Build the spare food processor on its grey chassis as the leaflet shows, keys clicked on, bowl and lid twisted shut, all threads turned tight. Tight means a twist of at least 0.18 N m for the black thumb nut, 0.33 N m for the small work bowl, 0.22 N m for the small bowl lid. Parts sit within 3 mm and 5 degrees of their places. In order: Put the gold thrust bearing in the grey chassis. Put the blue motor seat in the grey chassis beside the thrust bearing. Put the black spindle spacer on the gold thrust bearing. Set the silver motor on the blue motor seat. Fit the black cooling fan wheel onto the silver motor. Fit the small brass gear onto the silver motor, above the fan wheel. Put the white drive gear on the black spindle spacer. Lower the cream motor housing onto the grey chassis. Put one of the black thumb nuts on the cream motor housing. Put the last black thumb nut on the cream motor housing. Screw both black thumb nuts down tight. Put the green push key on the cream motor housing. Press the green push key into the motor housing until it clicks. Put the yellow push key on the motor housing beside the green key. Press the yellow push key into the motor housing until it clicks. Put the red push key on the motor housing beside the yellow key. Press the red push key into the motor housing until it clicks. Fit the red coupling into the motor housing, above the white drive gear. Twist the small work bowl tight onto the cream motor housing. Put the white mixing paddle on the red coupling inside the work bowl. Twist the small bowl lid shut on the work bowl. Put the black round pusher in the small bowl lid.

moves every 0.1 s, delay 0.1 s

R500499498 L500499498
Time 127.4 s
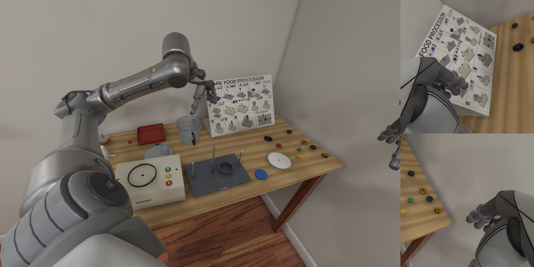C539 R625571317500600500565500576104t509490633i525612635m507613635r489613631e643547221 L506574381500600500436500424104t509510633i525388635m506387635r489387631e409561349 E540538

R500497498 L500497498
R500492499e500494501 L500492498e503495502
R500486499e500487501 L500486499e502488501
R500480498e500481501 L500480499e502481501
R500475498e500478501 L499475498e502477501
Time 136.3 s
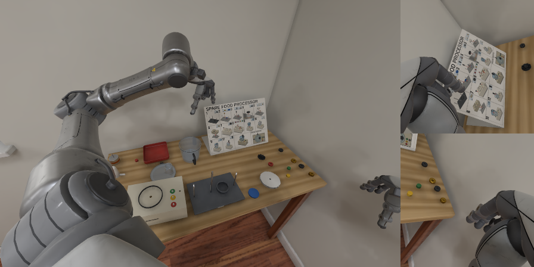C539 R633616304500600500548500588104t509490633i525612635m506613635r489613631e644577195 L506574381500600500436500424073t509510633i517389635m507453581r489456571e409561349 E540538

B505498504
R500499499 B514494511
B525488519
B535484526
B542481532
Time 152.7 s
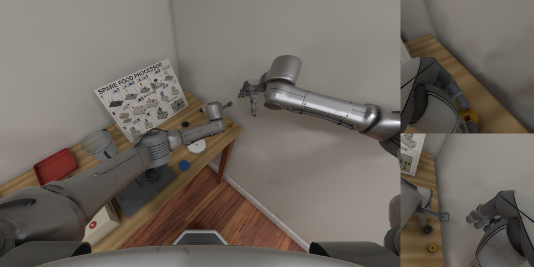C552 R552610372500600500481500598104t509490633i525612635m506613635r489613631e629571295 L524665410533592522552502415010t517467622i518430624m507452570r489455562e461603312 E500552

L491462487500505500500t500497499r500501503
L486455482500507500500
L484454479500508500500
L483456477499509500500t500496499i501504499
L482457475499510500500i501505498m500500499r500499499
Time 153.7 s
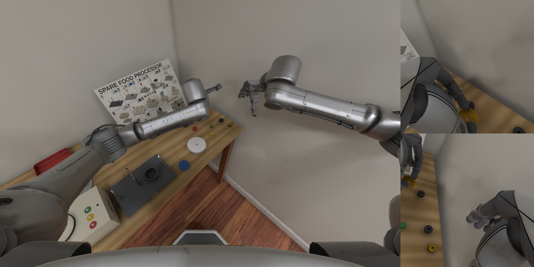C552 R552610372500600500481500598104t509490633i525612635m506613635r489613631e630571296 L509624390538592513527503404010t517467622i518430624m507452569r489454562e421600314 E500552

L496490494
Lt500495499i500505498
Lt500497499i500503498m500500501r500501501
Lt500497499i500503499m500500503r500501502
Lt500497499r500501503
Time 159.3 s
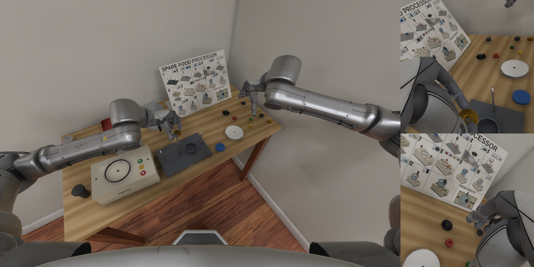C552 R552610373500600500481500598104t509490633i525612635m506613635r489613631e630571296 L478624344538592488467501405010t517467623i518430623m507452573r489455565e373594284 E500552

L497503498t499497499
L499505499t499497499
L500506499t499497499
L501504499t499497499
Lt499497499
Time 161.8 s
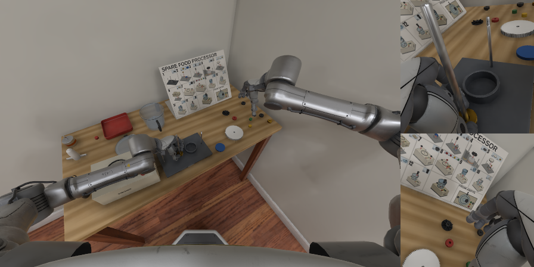C552 R552610373500600500481500598104t509490633i525612635m506613635r489613631e630571296 L477665344537592488467501406010t517467623i518430623m507451568r489454561e380614271 E500552

Lt499499500i500501500m500500501r500500501
Lt500501500i499500500m500500499r500500499
Li500499500r500499499
Li500499500r500500499
Lt499505500i499496500m500501504r500501504
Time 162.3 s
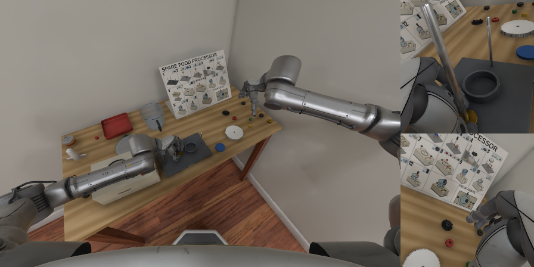C552 R552610373500600500481500598104t509490633i525612635m506613635r489613631e630571296 L477665344537592488467501406011t517467623i518429624m507451568r489454561e380614271 E500552

Lt499505500m500502507r500503507
Lm500502508r500503507
Li500501500m500500507r500501506
L500492499i500501500m500499505r500500504
L500483499
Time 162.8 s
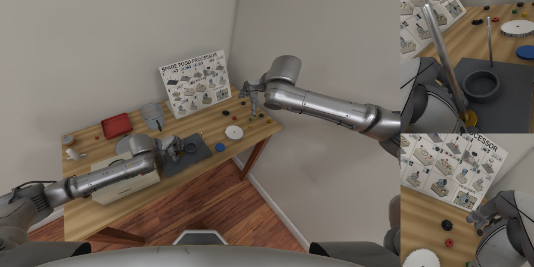C552 R552610373500600500481500598104t509490633i525612635m506613635r489613631e630571296 L477664344538592488467501405016t516472623i517426624m507453578r489457570e380613271 E500552

L500478499
L500478499m500500501
L500485499
L500494499
L500498499
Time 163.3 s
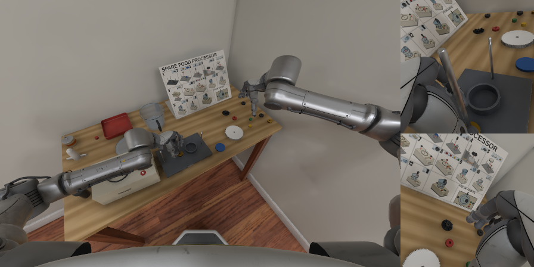C552 R552610373500600500481500598104t509490633i525612635m506613635r489613631e630571296 L477655344537592488467501405016t516472623i517426624m507453580r489457571e378610273 E500552

hold
hold
L500487499t499504500i499496500
L499470499t499507500i499493500
L499456499500500501500t498510501i499490501
L499449498500500502500t498509503i499491504e490473520
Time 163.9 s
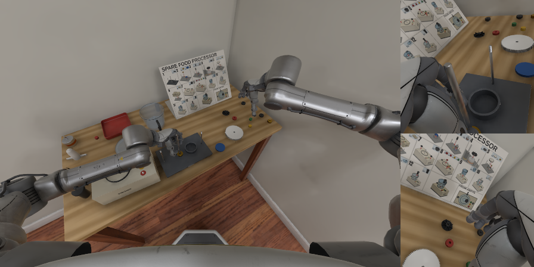C552 R552610373500600500481500598104t509490633i525612635m506613635r489613631e630571296 L477647344538592488468501405024t515477623i517421624m507453580r489457571e375605276 E500552

L497445496501499504500e491469523
L495444495502498507500
L493451492503497511500
L490463489503496515500
L491483490503496514500
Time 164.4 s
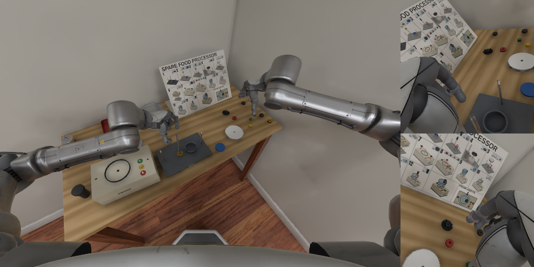C552 R552610373500600500481500598104t509490633i525612635m506613635r489613631e630571296 L474620342526596493471501404035t514484626i516414628m507453580r489456571e373590288 E500552

L493503493503497511500
L496509495501498507500
L498505497500499503500
hold
hold
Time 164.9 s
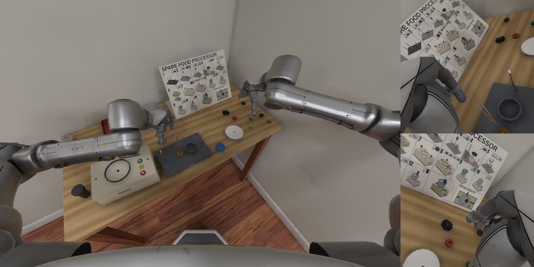C552 R552610373500600500481500598104t509490633i525612635m506613635r489613631e630571296 L470620339512599497476500403035t514485626i516414628m507453580r489456571e374590290 E500552

hold
B502497493
B508489478
L502499500 B515479461
B520472448
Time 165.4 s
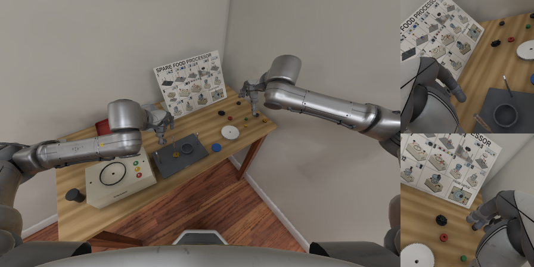C552 R553609373501600500481500598104t509490633i525612635m506613635r489613631e632571297 L471620340513599498476501403035t514485626i516414628m507453580r489456571e377591292 E500552

B522469440
B522469440
B519473449
B514481464
B507490481
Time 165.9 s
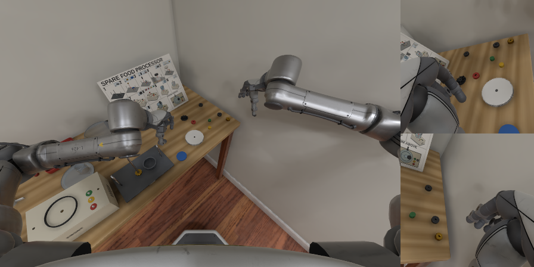C552 R552610372499600500481500598104t509490633i525612635m506613635r489613631e628571295 L470620339512599497476500403035t514485626i516414628m507453580r489456571e372590289 E500552

hold
hold
hold
hold
hold
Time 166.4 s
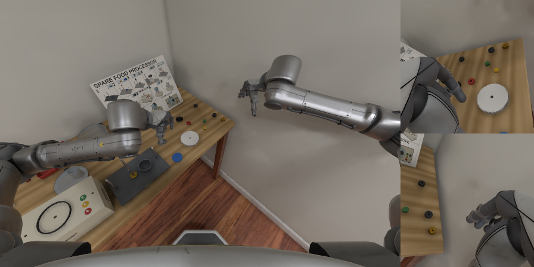C552 R553610373500600500481500598104t509490633i525612635m506613635r489613631e630571296 L471620339513599497476500403035t514485626i516414628m507453580r489456571e375590290 E500552

hold
hold
hold
hold
L498510496502499504500
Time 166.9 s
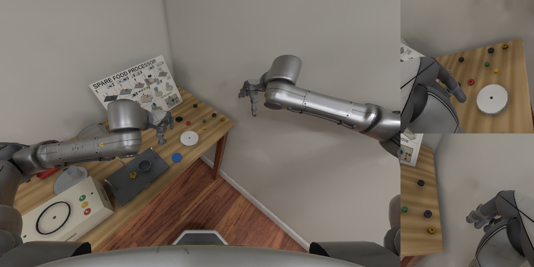C552 R552610373500600500481500598104t509490633i525612635m506613635r489613631e630571296 L470620339512599497476500403035t514485626i516414628m507453580r489456571e375590290 E500552

L496523494503498508500
L496537494503498508500
L497546495502498506500
L498551495e506524484
L499550496501499502500e505521484
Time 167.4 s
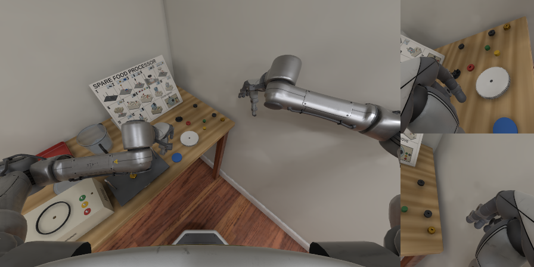C552 R552610373500600500481500598104t509490633i525612635m506613635r489613631e630571296 L468640337501600501479501402035t514485626i516414628m507453580r489456571e378601284 E500552

L499543497
L500533498
L500518499
L499506499
hold
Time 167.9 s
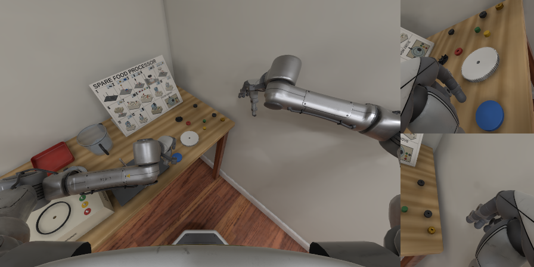C552 R552610373500600500481500598104t509490633i525612635m506613635r489613631e630571296 L468655337500600502479502402035t514485626i516414628m507453580r489456571e379608279 E500552

hold
L506509505
L511519510
L511523510
L508522507
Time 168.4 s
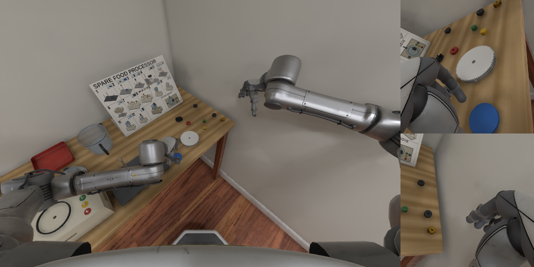C552 R552610373500600500481500598104t509490633i525612635m506613635r489613631e630571296 L471662340500600502479502402035t514485626i516414628m507453580r489457571e384612280 E500552

L504519503e507506501
L502515500
L500508499
hold
L499500499
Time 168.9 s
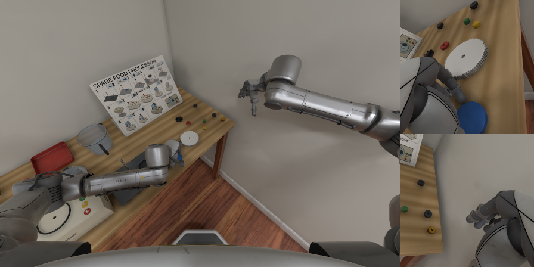C552 R552610373500600500481500598104t509490633i525612635m506613635r489613631e630571296 L473669341500600502479502402035t514485625i516414628m507453580r489457571e386614279 E500552

Lt500501501
Lt500498498i500501498
Lt501495497i500504496
Li500504496
Li501505498
L500498499i500504499
Lt499502503i500501500
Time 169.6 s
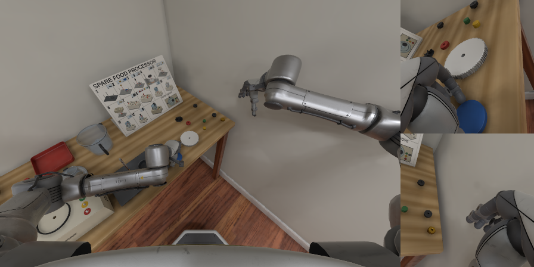C552 R552610373500600500481500598104t509490633i525612635m506613635r489613631e630571296 L473669341500600502479502402029t515481623i516419624m507453580r489457571e386614279 E500552

Lt499498502i500503499m500500499r500500499
Lm500500497r500500497
Lt500495498i500505499m500500496
Lt500496498r500500497
Lt500496498i500504499m500500497r500499497
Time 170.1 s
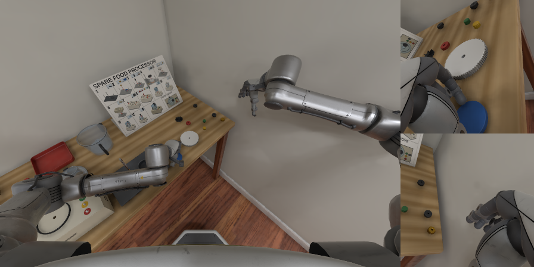C552 R552610373500600500481500598104t509490633i525612635m506613635r489613631e630571296 L473669341500600502479502402027t514480624i517421623m507453577r489456568e386614279 E500552

Lt500496498m500500497
Lt500497498i501504499
Lt500495499i501506499
Lt500495499r500500499
Lt500494500i501507499m500500499
Lt500493499i501508498m500500498r500499498
Lt500492499m500500497r500499498
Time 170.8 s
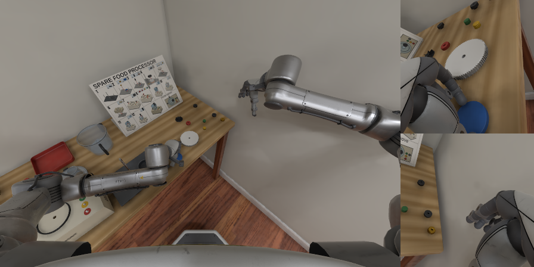C552 R552610373500600500481500598104t509490633i525612635m506613635r489613631e630571296 L473669341500600502479502402026t515480622i517422623m507453573r489455565e386614279 E500552

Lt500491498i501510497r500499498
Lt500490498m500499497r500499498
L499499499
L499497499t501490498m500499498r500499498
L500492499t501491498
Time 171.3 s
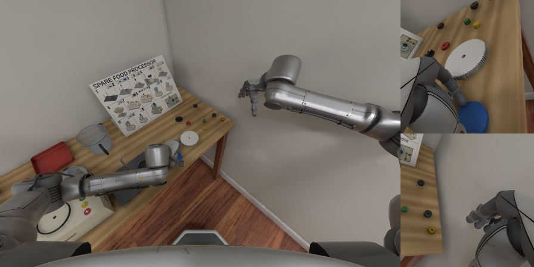C552 R552610373500600500481500598104t509490633i525612635m506613635r489613631e630571296 L472668341500600502479502402026t515480622i517422623m507452569r489454562e385614279 E500552

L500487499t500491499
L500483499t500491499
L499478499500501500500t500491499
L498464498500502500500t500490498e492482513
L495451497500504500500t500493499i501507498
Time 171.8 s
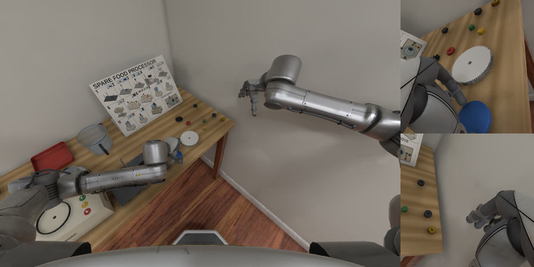C552 R552610373500600500481500598104t509490633i525612635m506613635r489613631e630571296 L472660341501600502478502402026t515479623i517423623m507451568r489453560e383609282 E500552

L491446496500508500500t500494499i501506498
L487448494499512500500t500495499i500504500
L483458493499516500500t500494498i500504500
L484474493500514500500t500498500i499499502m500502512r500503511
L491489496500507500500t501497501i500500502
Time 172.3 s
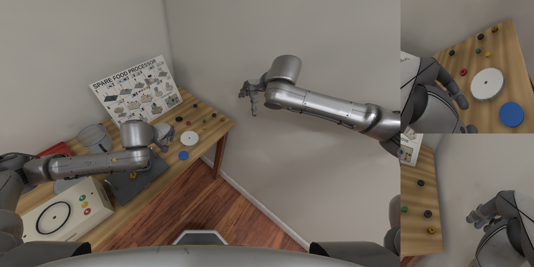C552 R552610373500600500481500598104t509490633i525612635m506613635r489613631e630571296 L466635339501600502459502409010t517469621i519433621m507452568r489453561e370591284 E500552

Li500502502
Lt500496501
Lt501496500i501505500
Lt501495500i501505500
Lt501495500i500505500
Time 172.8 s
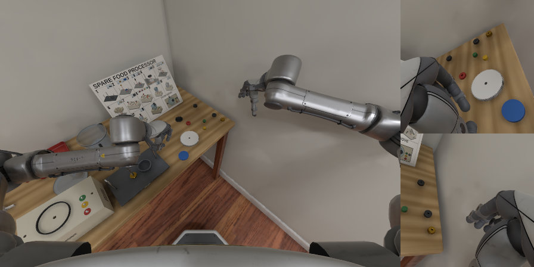C552 R552610373500600500481500598104t509490633i525612635m506613635r489613631e630571296 L465634339501600502456502410004t517465622i519435624m507454580r489456571e369590284 E500552

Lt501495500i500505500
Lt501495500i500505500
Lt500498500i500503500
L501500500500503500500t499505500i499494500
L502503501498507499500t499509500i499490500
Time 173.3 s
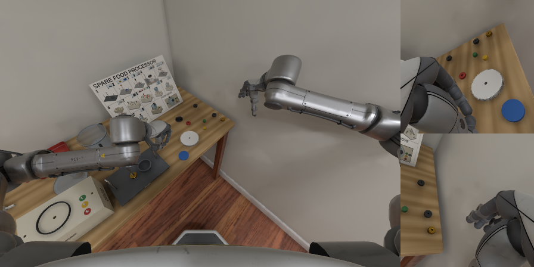C552 R552610373500600500481500598104t509490633i525612635m506613635r489613631e630571296 L465634339501600502456502410000t518458622i519441624m507454580r489456571e369589284 E500552

L502506502496511498500t498511500i498488500
L503507504495515498500t498511500i498489500
L504507505495517497500t498511500i498489500
L505507505495517496500t498511500i499489499
L504508505495516497500t498511503i499489503
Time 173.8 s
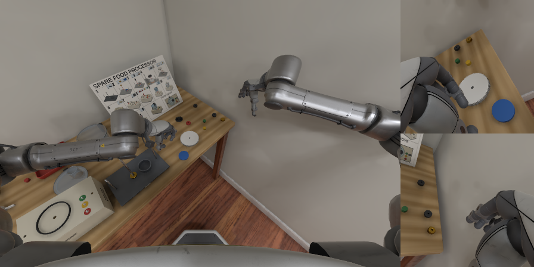C552 R552610373500600500481500598104t509490633i525612635m506613635r489613631e630571296 L467638340504600493435497424020t515475622i517423624m507453580r489456571e368582287 E500552

L504508505495516497500t499507502
L505507505495517497500i500496503
L505507505495517497500t499502501
L505508505495517497500
L504508505495516497500
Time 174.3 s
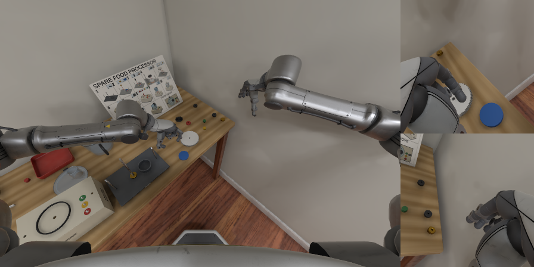C552 R552610373500600500481500598104t509490633i525612635m506613635r489613631e630571296 L470642343505598482414495449034t514484625i516414627m507453580r489456571e372574296 E500552

L504507505495516497500t500501501
L505507505495517497500
L505508505494517498500
L506508505494517498500
L506507505495517497500
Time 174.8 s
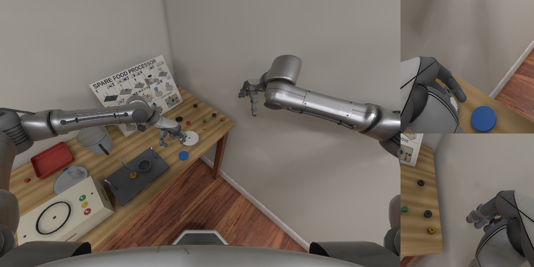C552 R552610372500600500481500598104t509490633i525612635m506613635r489613631e630571296 L472647346502596471403496478035t513485626i516414627m507453580r489456571e381574305 E500552

L506508505495517497500e527509518
L505509504495516498500
L505509504495516498500
L505510503496514498500
L504510503497511499500
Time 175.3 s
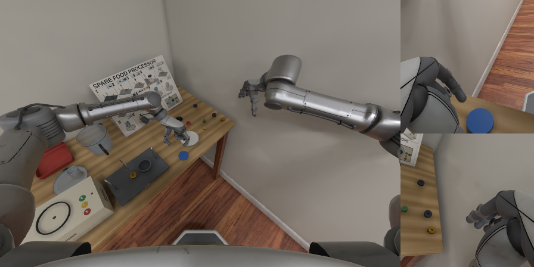C552 R552610372500600500481500598104t509490633i525612635m506613635r489613631e630571296 L475652348497593462400501509035t513485626i516414627m507453580r489456571e395580313 E500552

L502508501498507500500
hold
hold
L499499499500500500500
L499499499
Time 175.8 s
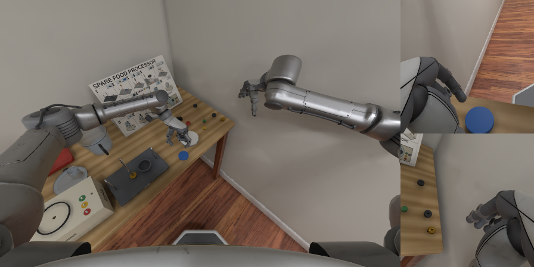C552 R552610372500600500481500598104t509490633i525612635m506613635r489613631e630571295 L476655349495592460402502517035t513485626i516414627m507453580r489456571e399582315 E500552

L501501498
L505507493
L509513488
L511517485
L510517486
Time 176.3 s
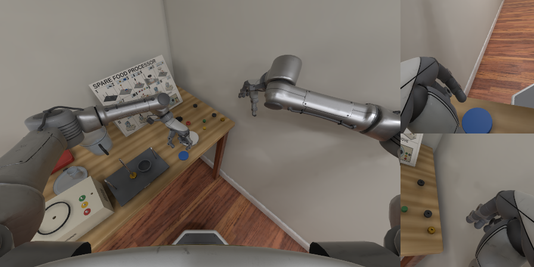C552 R552610372500600500481500598104t509490633i525612635m506613635r489613631e630571295 L478659346494591460402502517035t513485626i516414627m507453580r489456571e401585314 E500552

L506516491
L502514495
L501513498e508505501
L500511499
L499506499
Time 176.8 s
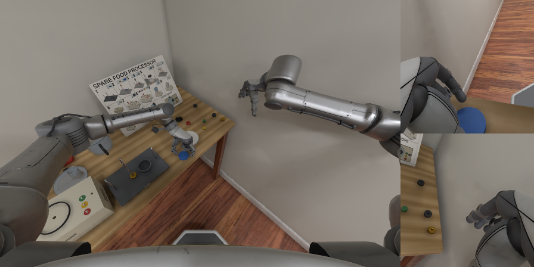C552 R552610372500600500481500598104t509490633i525612635m506613635r489613631e630571296 L481668343494591460402502517035t513485626i516414627m507453580r489456571e403589313 E500552

hold
hold
hold
L500501499t501496497i500503496
Lt501495497i500505496
L500500499i500505497
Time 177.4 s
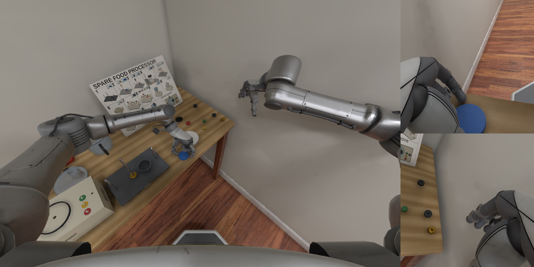C552 R552610372500600500481500598104t509490633i525612635m506613635r489613631e630571296 L481669343494592460402501517032t514483624i516416625m507453580r489456571e403589313 E500552

Li500505500
Lt499501503i500501500
Lt500497502i501503499m500500498r500500498
Lt500496502m500500497r500500497
Lt500495498i500505499m500500496r500500497
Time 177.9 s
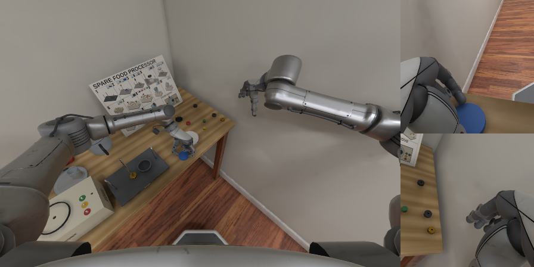C552 R552610372500600500481500598104t509490633i525612635m506613635r489613631e630571296 L481669343495592460402502517028t514481625i517420623m507453579r489456570e403589313 E500552

Lt500496498i500505499m500500496r500500497
Lt500495498i500506499m500500497r500500497
Lt500494498i501507498m500500497r500500497
Lt500493498i501508498m500500497r500499497
Lt500492498m500500497r500499497
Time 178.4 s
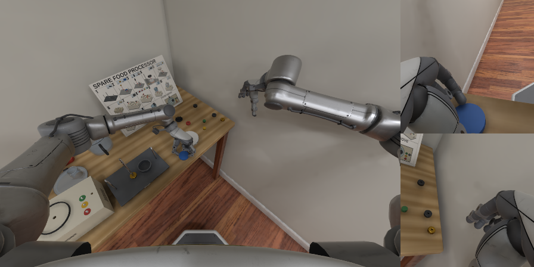C552 R552610372500600500481500598104t509490633i525612635m506613635r489613631e630571296 L481669343495592460402502517027t515480623i517421623m507453573r489456565e403589313 E500552

Lt500492498i501509498m500500497r500499497
Lt500491498i501510498m500499497r500499497
hold
hold
Lt500492498m500499499r500499499
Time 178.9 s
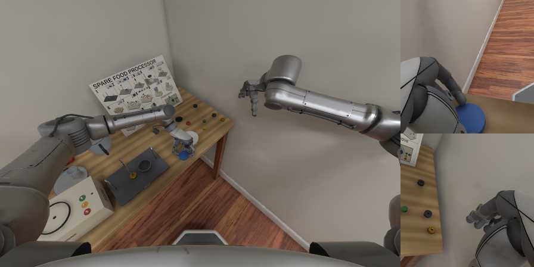C552 R552610372500600500481500598104t509490633i525612635m506613635r489613631e630571296 L481669343495592460402502517027t515480623i517421624m507452569r489454561e403589313 E500552

Lt500492498
L499499499t500492498m500499499
Lt500492499
Lt500492499
Lt500492499i502510497
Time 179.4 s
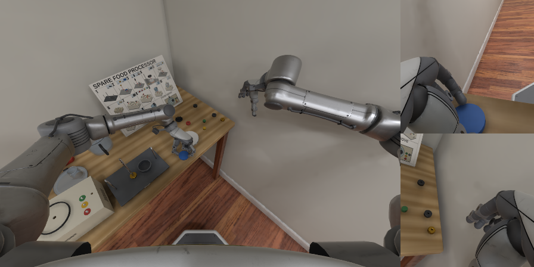C552 R552610372500600500481500598104t509490633i525612635m506613635r489613631e630571296 L481668343495592460402502517028t515480622i517421624m507451568r489453560e403589313 E500552

Lt500491499
Lt500491499
Lt500491499
Lt500492499
Lt500492499
Lt500492499
Lt500491499
Lt500491498
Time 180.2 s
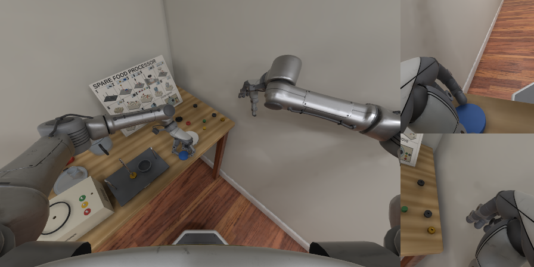C552 R552610372500600500481500598104t509490633i525612635m506613635r489613631e630571295 L481669343495592460402502517028t515480623i517421624m507451568r489453560e403589313 E500552

Lt500491498
L500498499
L500497499t500492499
L499496499
L499496499
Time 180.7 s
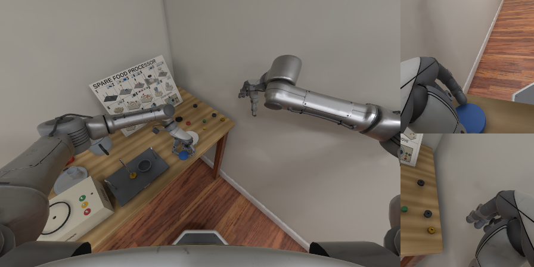C552 R552610372500600500481500598104t509490633i525612635m506613635r489613631e630571295 L481668343495592460402502517028t515480623i517421624m507451568r489453560e403589313 E500552

L500495499
L500494498
L499493498
L499494499
hold
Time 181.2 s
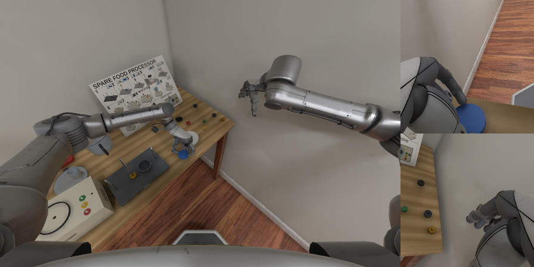C552 R552610372500600500481500598104t509490633i525612635m506613635r489613631e630571296 L481665343495592460402502517028t515480623i517421624m507451568r489453560e402588313 E500552

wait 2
L500498499
L500496499
L499492498
L499488498
L498484499
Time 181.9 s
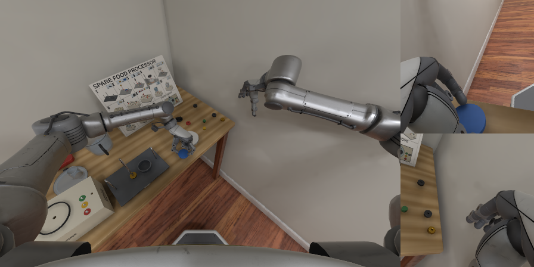C552 R552610372500600500481500598104t509490633i525612635m506613635r489613631e630571295 L481663343495592460402502517028t515480623i517421624m507451568r489453560e401586313 E500552

L496478498500499500500
L489467495500497500500
L481456492500495499500e470473493
L471456489499493499500
L463461486499491499500
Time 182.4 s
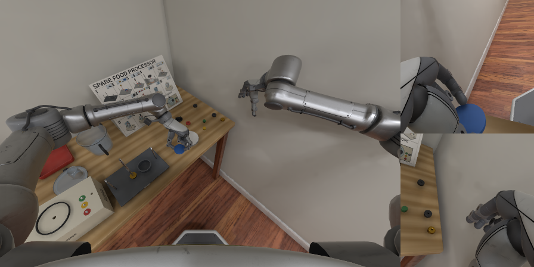C552 R552610372500600500481500598104t509490633i525612635m506613635r489613631e630571295 L475646341497592461401502512028t515480623i517421624m507451568r489453560e387575309 E500552

L457468483499489499500
L454474482498487499500
L451483481498486498500e459478460
L450494480499487498500
L455513482499489499500
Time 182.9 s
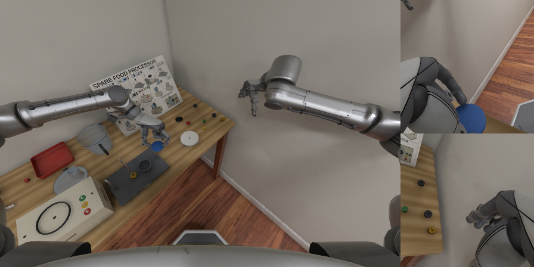C552 R552610372500600500481500598104t509490633i525612635m506613635r489613631e630571296 L452632332508592461401504489028t515480623i517421624m507451568r489453560e363562289 E500552

L463530486498490499500
L475543490499493499500
L486548494500496500500
L494543497e507522503
L498533498
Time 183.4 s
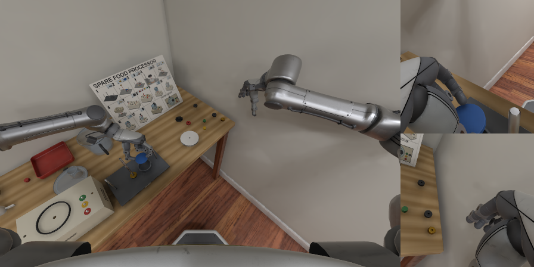C552 R552610373500600500481500598104t509490633i525612635m506613635r489613631e630571296 L437652327515591461403506476028t515480623i517421624m507451568r489453560e360570280 E500552

L500518499
L501506498
hold
hold
hold
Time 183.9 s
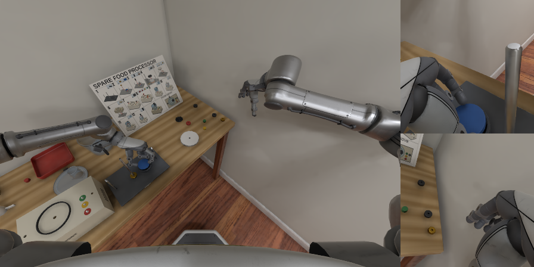C552 R552610373500600500481500598104t509490633i525612635m506613635r489613631e630571296 L437659327515591461403506476028t515480623i517421624m507451568r489453560e361573281 E500552

hold
hold
hold
L501499499
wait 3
L500501499
L500504499
L500505499
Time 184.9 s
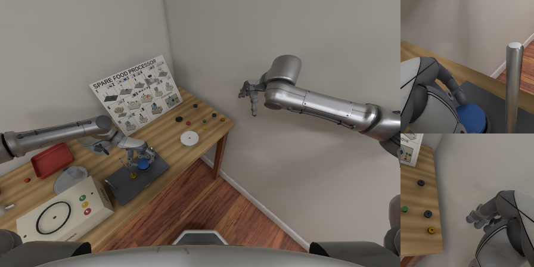C552 R552610373500600500481500598104t509490633i525612635m506613635r489613631e630571296 L437660327515591461403505476028t515480623i517421624m507451568r489453560e361574281 E500552

L500504499
L500502499
hold
hold
hold
Lt500496499i500505498
